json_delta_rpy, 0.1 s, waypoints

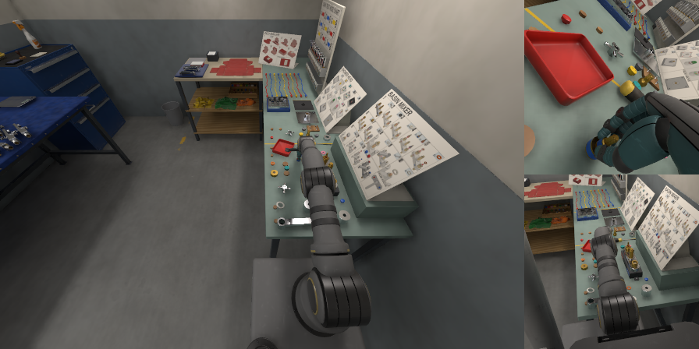R 718 -48 831, 0 0 -100, 97 -25 0, 6, tips 12 30 104, 20 48 105, 6 49 105. Base. Head 0 50. Camera 18 159 1516, 64 0 -77, 0 -100 0

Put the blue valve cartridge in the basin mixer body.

{"arm": {"position": {"x": -0.8, "y": 0.0, "z": 26.9}, "grip": 0.00, "thumb": {"thumb_x": 0.3, "thumb_y": 5.1, "thumb_z": -1.7}, "index": {"index_x": -0.9, "index_y": -4.0, "index_z": -1.1}, "middle": {"middle_x": -0.8, "middle_y": -1.4, "middle_z": -0.4}}, "base": {"forward": 0.1, "left": 0.0, "turn_left": 0.0}, "head": {"pan": -0.2, "tilt": 0.1}}
